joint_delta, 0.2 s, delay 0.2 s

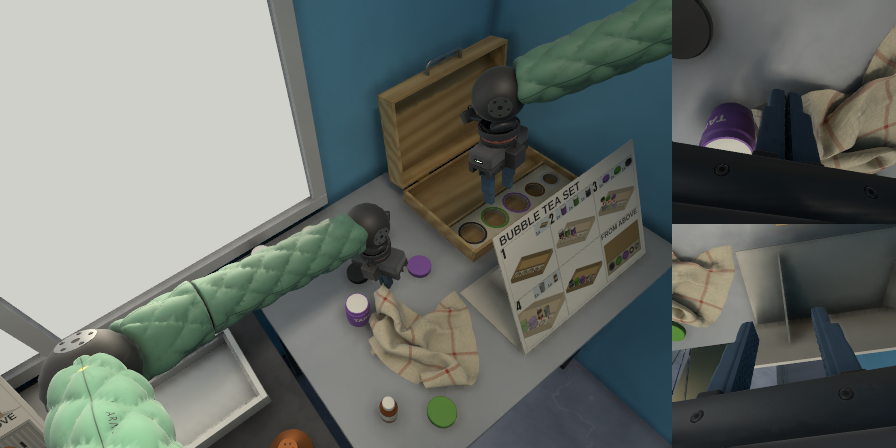R joints 100 42 -126 109 95 -70 39, 685 -230 288, -17 -10 -98, 40 -92 2, 46. L joints 58 30 -91 95 67 -69 19, 682 9 84, -7 -15 -99, -74 -66 15, 2. Torso joints 924. Base. Camera 198 187 955, 61 -11 -78, -30 -95 -10

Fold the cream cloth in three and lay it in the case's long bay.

R447459521502355555716500 L499499500499499501500498 T502 B500500500
